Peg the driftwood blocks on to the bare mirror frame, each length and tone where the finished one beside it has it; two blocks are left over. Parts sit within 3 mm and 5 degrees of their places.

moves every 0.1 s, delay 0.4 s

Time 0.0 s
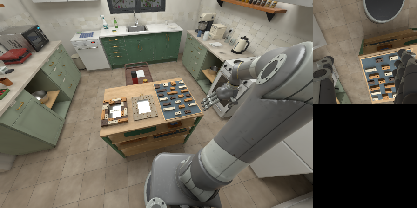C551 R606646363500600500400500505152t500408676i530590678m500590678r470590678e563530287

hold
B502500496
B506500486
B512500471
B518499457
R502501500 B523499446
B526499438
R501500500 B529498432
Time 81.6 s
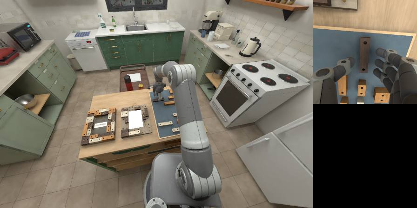C551 R504688425500600501478499598049t500463676i530535678m500536678r470535679e525569341

R500520500t500506499i500495500m500494499r500494499
R500515500t500506500i500495500m500494500r500494500
R500507500500500499500t500506500i500495500r500494500
Rt500505500i500495500m500495500r500495500
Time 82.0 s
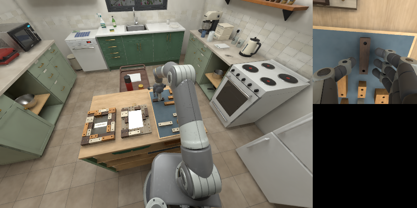C551 R504692425500600501479499598040t500467676i530531678m500531678r470530679e525571343

R500500500500500500500t500505500i500495500m500495500r500494500
Rt500506500i500495500m500495500r500494500
Rt500501500i500495500m500499500r500499500
Rt500503498i500499499m500499499r500499499
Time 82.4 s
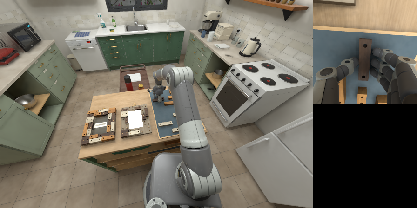C551 R504696425500600501479499598028t500473676i530526678m500525678r470524678e524574344

Rt500506497i500499499m500498499r500497498
Rt500510497i500498499m500496499r500495498
R500499500i500497499m500496499
R500493500t500508498i500496499
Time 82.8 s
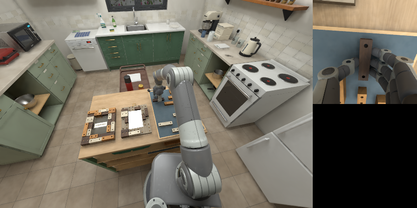C551 R504696425500600501479499598026t500474677i530523678m500523678r470523679e524574344

R500486499
R499477497
R497472492
R490477476
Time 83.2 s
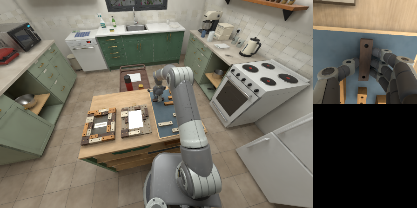C551 R504695425500600501479499598024t500476676i530524678m500523678r470522678e524573343

R483486460
R480493451500501500500
R480496451
R481498451
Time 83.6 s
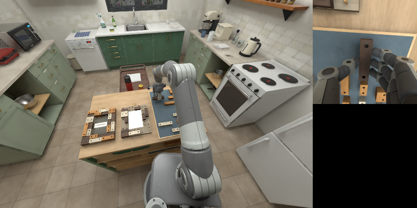C551 R502685420500600501479499598024t500475676i530524678m500523678r470522678e524564338

R481499451
R480499451
R480499451
R480499451
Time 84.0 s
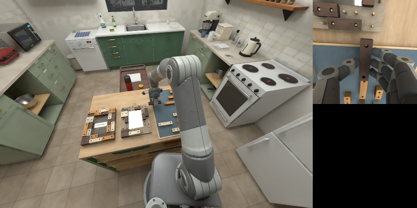C551 R493683399500600502480498598024t500475676i530524678m500523678r470522678e521551326

R481500451500501500500
R481501452
R481501452
R482502456
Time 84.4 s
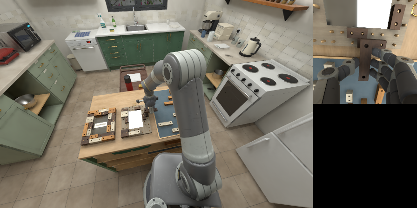C551 R484683377500600502480498598024t500475676i530524678m500523678r470522678e517543315

R485505462
R489507472
R492508482
R496506491
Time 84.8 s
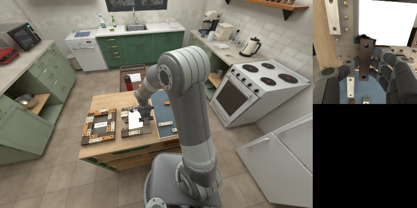C551 R476684356500600502481498598024t500475676i530524678m500523678r470522678e513538305

hold
hold
hold
R501502499500499500500
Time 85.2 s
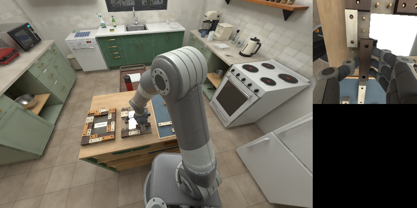C551 R472687347500600502481498598024t500475676i530524678m500523678r470522678e511538302

R502504498500498500500
R501505499500498501500
R500504500
R501505500500500500500
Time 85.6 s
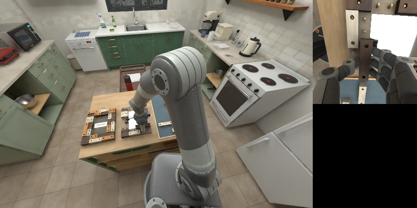C551 R472687347500600502480498598024t500475676i530524678m500523678r470522678e510538302

R501506499
R500507499
R500507499
R500507499
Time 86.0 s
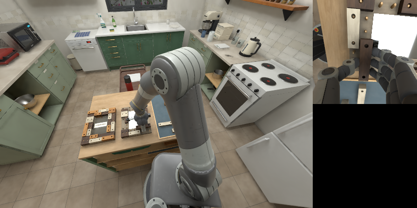C551 R473689347499600502478498598024t500475676i530524678m500523678r470522678e510539304

R500506500
R500504500
hold
hold
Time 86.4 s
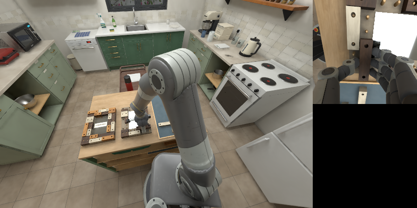C551 R473693347499600502478498598024t500475676i530524678m500523678r470522678e509540305

Rt500505498i500497499r500497499
R500499500t500502500i500499500m500499500r500499500
R500498500t500499500i500501500m500501500r500501500
R500497500t500498500i500502500m500502500r500502500
R501493500t500497500i500504500m500504500r500504500
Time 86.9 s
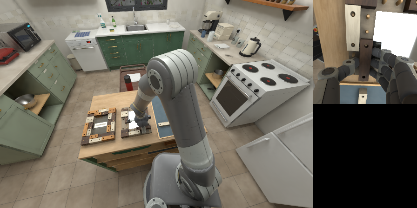C551 R473694346500600502478498598024t500475676i530524678m500523678r470522678e508541306

R502487501t500496500i500505500m500505500r500505500
R507481503501500500500t500489500i500511500m500511500r500511500
R514479506i500508500
R527484512501501500500
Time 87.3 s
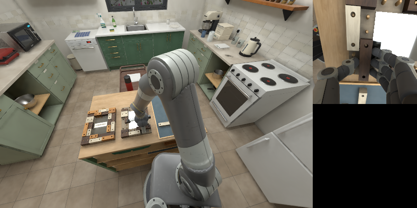C551 R473692346499600502478498598028t500473676i530526678m500525678r470524678e509540305

R538491517501501500500
R543496520501501500500
R543498520
R543499520501501500500
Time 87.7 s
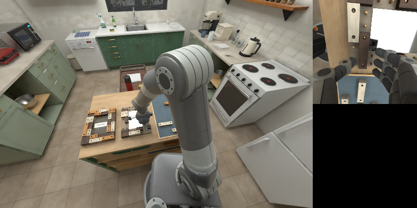C551 R479684350499600504479496598047t500464676i530535678m500535678r470534678e515535301

R543500519502501500500
R543500519
R543500519501500500500
R543500520502501500500
